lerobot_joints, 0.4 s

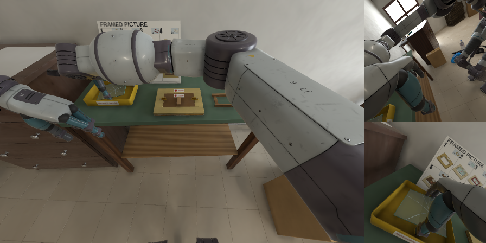R joints 126 -5 -94 80 44 -84 91, 795 324 40, 15 2 -99, 99 -2 15, 94, tips 21 1 154, 30 116 154, 6 113 155. L joints 64 88 -23 129 128 -68 -58, 481 293 97, 0 -13 -99, 3 99 -13, 58, tips 21 -4 153, 21 -111 155, 9 -55 93. Torso joints 269. Base. Camera 257 -4 413, 64 -3 -77, -5 -100 0
{"right_j1.pos": 126.2, "right_j2.pos": -4.9, "right_j3.pos": -93.7, "right_j4.pos": 80.3, "right_j5.pos": 44.4, "right_j6.pos": -84.0, "right_j7.pos": 90.8, "right_grip.pos": 79, "right_thumb_x.pos": 21.3, "right_thumb_y.pos": 0.8, "right_thumb_z.pos": 153.6, "right_index_x.pos": 29.9, "right_index_y.pos": 116.5, "right_index_z.pos": 154.5, "right_middle_x.pos": 6.2, "right_middle_y.pos": 113.4, "right_middle_z.pos": 154.8, "left_j1.pos": 64.0, "left_j2.pos": 88.3, "left_j3.pos": -22.8, "left_j4.pos": 129.0, "left_j5.pos": 128.1, "left_j6.pos": -67.6, "left_j7.pos": -58.0, "left_grip.pos": 49, "left_thumb_x.pos": 21.4, "left_thumb_y.pos": -4.2, "left_thumb_z.pos": 153.3, "left_index_x.pos": 21.3, "left_index_y.pos": -111.4, "left_index_z.pos": 154.7, "left_middle_x.pos": 8.8, "left_middle_y.pos": -54.5, "left_middle_z.pos": 92.6, "t1.pos": 269.2, "forward.pos": 0.0, "left.pos": 0.0, "turn_left.pos": 0.0}

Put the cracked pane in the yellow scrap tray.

{"right_j1.pos": 125.7, "right_j2.pos": -5.0, "right_j3.pos": -93.9, "right_j4.pos": 80.1, "right_j5.pos": 44.0, "right_j6.pos": -83.8, "right_j7.pos": 90.9, "right_grip.pos": 72, "right_thumb_x.pos": 20.3, "right_thumb_y.pos": 0.8, "right_thumb_z.pos": 153.6, "right_index_x.pos": 29.9, "right_index_y.pos": 115.5, "right_index_z.pos": 154.5, "right_middle_x.pos": 6.2, "right_middle_y.pos": 112.5, "right_middle_z.pos": 154.9, "left_j1.pos": 64.0, "left_j2.pos": 88.3, "left_j3.pos": -22.8, "left_j4.pos": 129.0, "left_j5.pos": 128.0, "left_j6.pos": -67.6, "left_j7.pos": -58.0, "left_grip.pos": 49, "left_thumb_x.pos": 21.7, "left_thumb_y.pos": -4.4, "left_thumb_z.pos": 153.1, "left_index_x.pos": 21.2, "left_index_y.pos": -111.4, "left_index_z.pos": 154.6, "left_middle_x.pos": 8.8, "left_middle_y.pos": -54.5, "left_middle_z.pos": 92.7, "t1.pos": 269.3, "forward.pos": 0.0, "left.pos": 0.0, "turn_left.pos": 0.0}
